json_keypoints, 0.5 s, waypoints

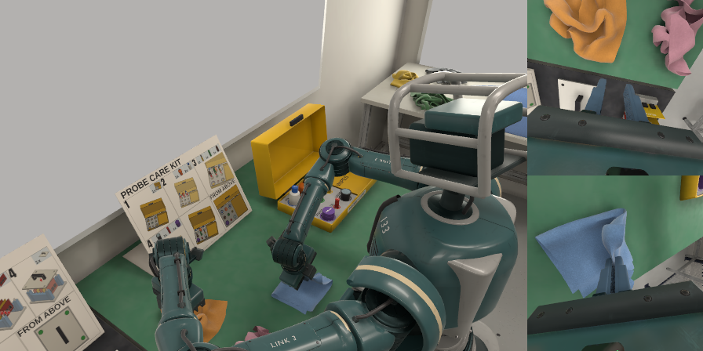R 335 -35 858, 2 -53 -85, 1 -85 53, 3. L 445 323 955, 1 0 -100, -100 0 -1, 30. Base. Camera -57 705 1753, 49 -67 -56, -81 -59 0
{"right": {"points": [332.9, 28.7, 959.8, 334.9, -25.0, 851.8, 335.1, -44.3, 863.9]}, "left": {"points": [444.3, 324.0, 1074.8, 420.2, 323.6, 954.6, 470.4, 323.4, 955.0]}, "base": [0.0, 0.0, 0.000]}

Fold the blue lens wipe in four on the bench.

{"right": {"points": [331.7, 68.3, 924.8, 333.6, -0.8, 826.2, 333.7, -16.1, 839.0]}, "left": {"points": [444.4, 324.0, 1074.9, 420.3, 323.5, 954.7, 470.5, 323.3, 955.1]}, "base": [-0.1, -0.1, 0.000]}
